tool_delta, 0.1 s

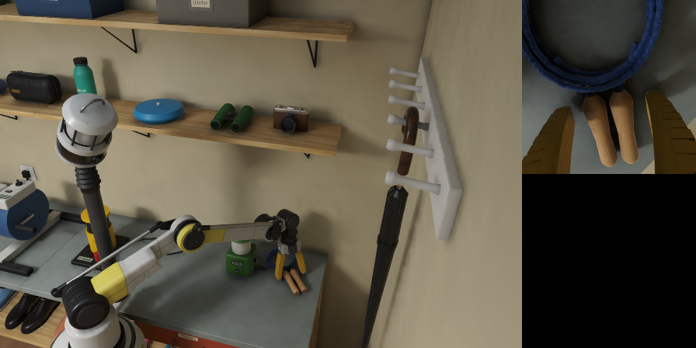R 129 1233 1265, 7 98 -20, 94 0 35, 90. Camera 1245, 0 50 86, 100 0 0

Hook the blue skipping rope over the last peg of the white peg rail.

R500500503500500500499
